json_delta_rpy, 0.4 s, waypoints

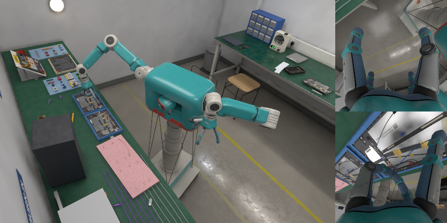R 269 -615 81, 4 25 -97, -99 15 0, 0, tips 0 -5 111, 90 0 114, 0 5 111, -85 0 117. L 271 340 339, 0 0 -100, 0 -100 0, 126, tips 0 73 123, 73 0 123, 0 -73 123, -73 0 123. Base. Camera 1041 604 1181, -62 -41 -67, -60 80 7

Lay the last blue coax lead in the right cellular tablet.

{"right": {"position": {"x": 16.3, "y": 21.6, "z": -46.4}, "rotation": {"roll": -10.9, "pitch": 1.8, "yaw": -0.2}, "thumb": {"thumb_x": 0.0, "thumb_y": 3.0, "thumb_z": -1.8}, "index": {"index_x": -0.5, "index_y": 0.0, "index_z": 0.2}, "middle": {"middle_x": 0.0, "middle_y": -4.0, "middle_z": -2.9}, "ring": {"ring_x": 0.1, "ring_y": 0.0, "ring_z": 0.1}}, "left": {"position": {"x": 0.1, "y": 0.3, "z": -0.1}}}
